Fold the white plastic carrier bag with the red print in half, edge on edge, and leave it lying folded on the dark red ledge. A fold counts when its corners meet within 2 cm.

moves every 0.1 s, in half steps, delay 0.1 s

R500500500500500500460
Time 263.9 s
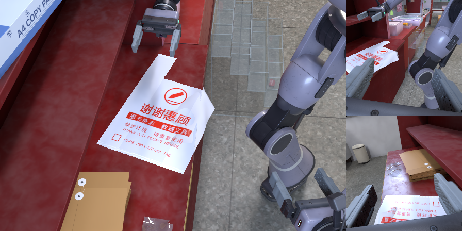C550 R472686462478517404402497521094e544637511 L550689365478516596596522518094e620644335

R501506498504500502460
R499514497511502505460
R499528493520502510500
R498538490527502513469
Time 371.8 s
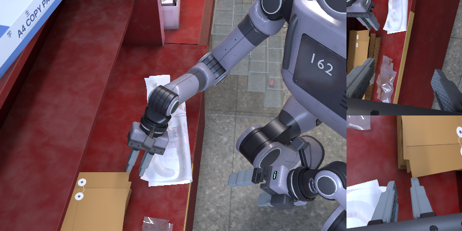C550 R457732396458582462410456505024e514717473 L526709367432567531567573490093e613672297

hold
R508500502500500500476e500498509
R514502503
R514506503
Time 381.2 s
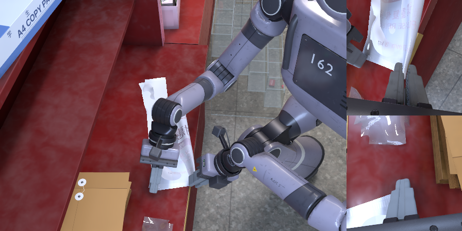C550 R469740386477583448403477506000e520721470 L496741393442580515581557508002e576688331

L500500500500500500497
hold
hold
L500500500500500500508
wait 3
L502500501
L504500502
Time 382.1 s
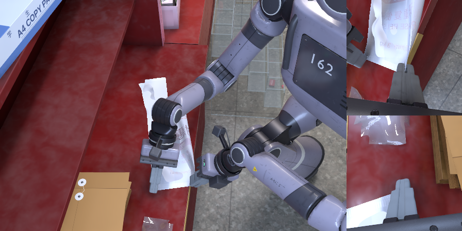C550 R469740386477583448403477506000e520721470 L496741393442580515581557508002e576688330

L506502501
L508502502
L509502500
L508502502
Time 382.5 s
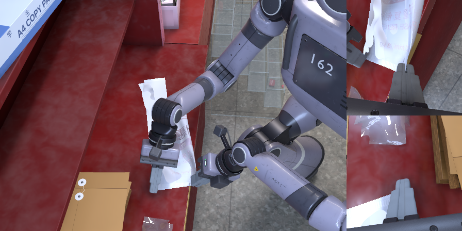C550 R469740386478583448403478506000e520721470 L497741393442580515581558508002e577689330

L508502502
hold
hold
hold
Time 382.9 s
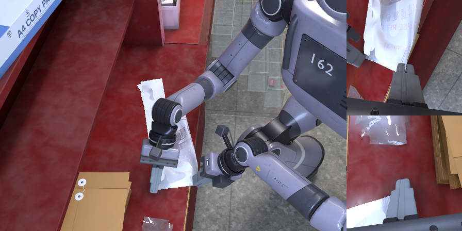C550 R469740386478583448403478506000e520721470 L498741393441580515581558508002e577689330

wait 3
L500500500501500498534
L498500499
hold
hold
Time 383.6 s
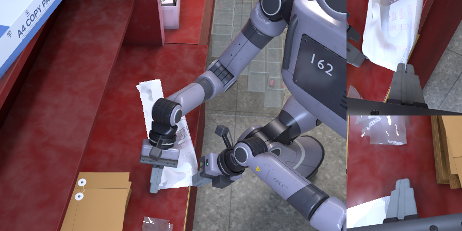C550 R469740386478583448403478506000e520721470 L498741393442580515581558509002e577689330

L503498499
L505492498
R497506501 L510486498
R495506502 L513480497
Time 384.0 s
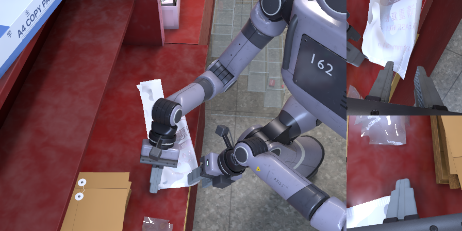C550 R469740386477582448403477506000e520721470 L499740393442580515581557509036e577689329

R491506504 L515476496
R486506506 L513476496
R483506507 L509476496e501486489
R482506509 L504478497e497482492
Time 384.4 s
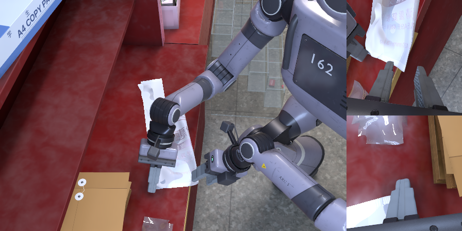C550 R467740387477582448403477506000e519720470 L502735392442580515581557509036e578687326

R479506510 L501480498
R478506509 L498484499
R479506507 L496488500
R483506507 L496494500
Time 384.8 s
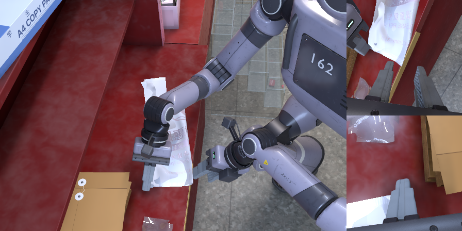C550 R464740388477582448403477506000e518719470 L502731392442580515581557509036e578685325

R486506506
R490504506
R496500504
R499496502
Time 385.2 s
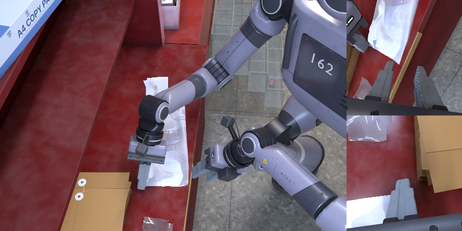C550 R461740389477582448403477506000e516719470 L501730392442580515582557509036e577684326

R500488500
R500478500
R502472505
R504468509
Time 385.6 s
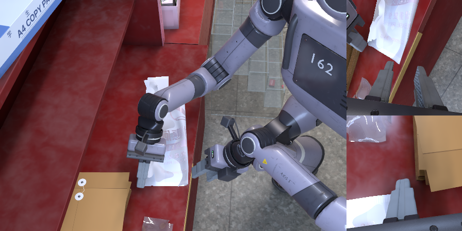C550 R461737390478583448403478506000e515718470 L501730392442580515582557509036e577684326

R508468520
R512468530
R514472538e497496532
R515478537501500498500e499496533
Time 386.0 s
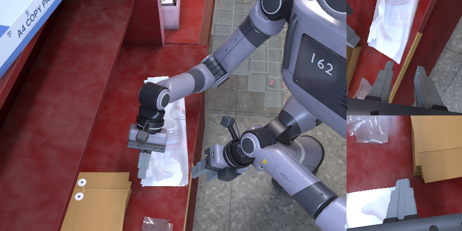C550 R463731395477583448403477506000e515717475 L501730392442580515582557509036e577684326

R508490524
R503498508
L500500500
hold
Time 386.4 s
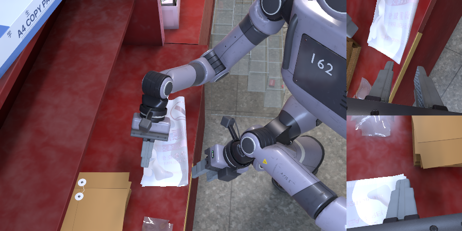C550 R464729399478583449403478506000e515717477 L501730392442580515582557509036e577684326

R501498503500500500536 L503498499500500500540
R498494521 L511492492500500500540
R496488545 L522486482500500500540
R493480572 L539476470500500500540
R493474595499502502500 L552470463500500500519e536482451
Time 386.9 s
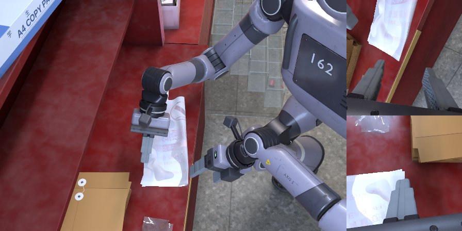C550 R464727405478583449403478507012e516716484 L504728389442580515582557509076e581683321

R497478608504504504500 L556466459
R503486611509506504500 L557466457
R510492614514510507500 L557464457
R514500614516512508500 L556468459
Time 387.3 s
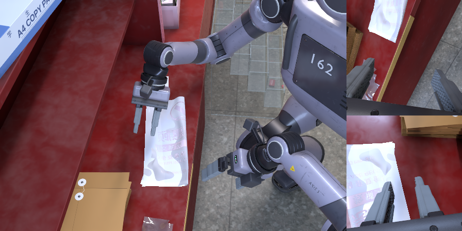C550 R464723424474583451403475508036e520715496 L515722382442580515581558509094e587680313

R516502615518512509500 L555468461e549474460
R516502615518512509500 L552470463
R517500614516512508500 L539476470
R517502614516512508500 L529484479
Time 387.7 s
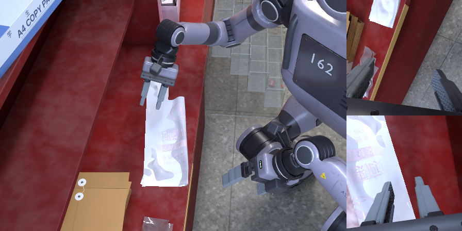C550 R468722451464587465407467513036e535711513 L527714372442580515581558509094e600675303

R516502615519512507500 L514490489
R516502615519512507500 L504496496
R515502613516512508500
R515502604516512508500
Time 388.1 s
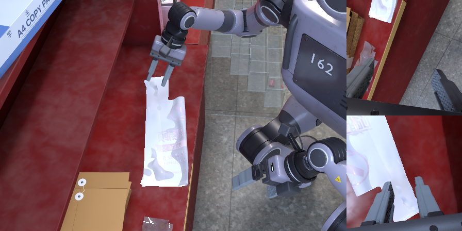C550 R471722472458588477409461516036e547710518 L530713370442580515581557508094e602674302

R513500585513510506500 L500500500
R510500561509508504500
R505502534505504503500
hold
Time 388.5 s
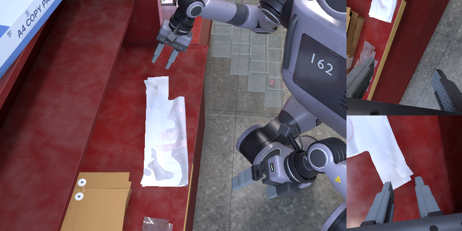C550 R474722490452587488413455519036e559709520 L530713370442580515581557508094e602674302

hold
hold
hold
hold
R483508498497500501500e491496504
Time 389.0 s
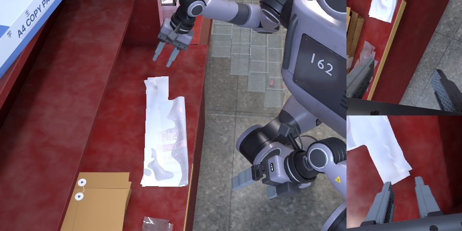C550 R474722491452587489413454518036e559709520 L530713370442580515581557508094e602674302

R464516496495498502500
R444526492492494503500
R432534488489494504500
R425540489487494504500
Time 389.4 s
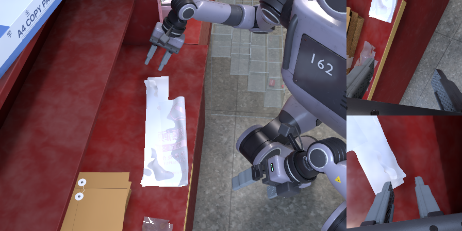C550 R466726489451586483413454518036e556709520 L530713370442580515581557508094e602674302

R435540492488494505500
R456538494
R475534496
R489526499499500502500
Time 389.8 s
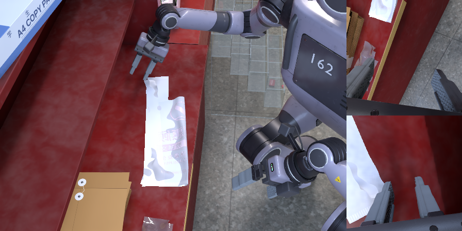C550 R454734488450583477414453519036e548711517 L530713370442580515581557508094e602674302

R497516501
R502512501
R500510500
R500508500
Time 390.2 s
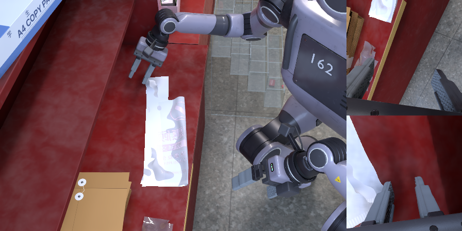C550 R453738488449583476414453519036e549713516 L530713370442580515581557508094e602674302

R500508500
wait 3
R502506501
R503506504
R502506505
R504506506
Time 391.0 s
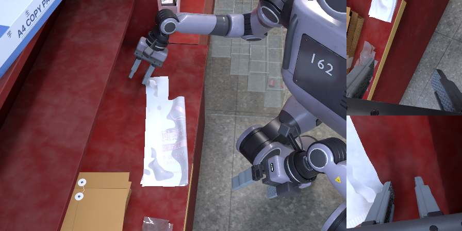C550 R453738489449583476414452519035e549713516 L530713370442580515581557508094e602674302

R504506509
R505506512
R505506512
R504506511
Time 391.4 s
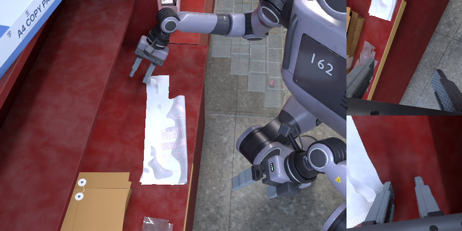C550 R454738490449583476414452519035e550712516 L530713370442580515581557508094e602674302

R504506509
R504506509
R505506507
hold
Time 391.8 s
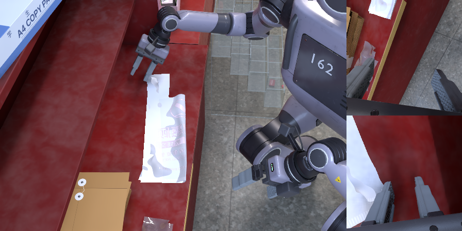C550 R454738492449583476414452519035e551712516 L530713370442580515581557508094e602674302

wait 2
R502500501501500498488
R502496501
R500488500
R500482500501498498500
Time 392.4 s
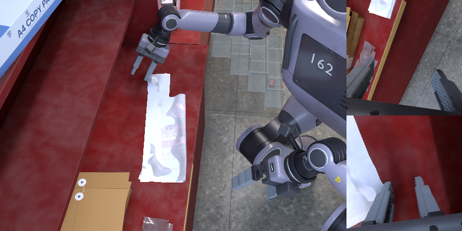C550 R455737492450583477414453519036e551712517 L530713370442580515581557508094e602674302

R503486504510492494500e486480520
R508494506521486490500
R510498507526482488500
R510498507526482488500
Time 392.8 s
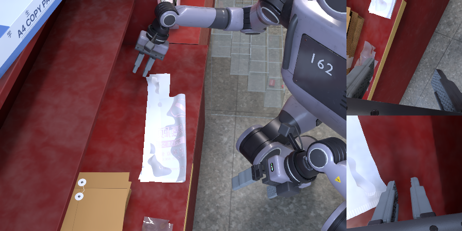C550 R455735493454586480411455511023e548709520 L530713370442580515581557508094e602674302

R509498509526482488500
R510500507527482487500
R510502507527482487500
R509504509527482487500
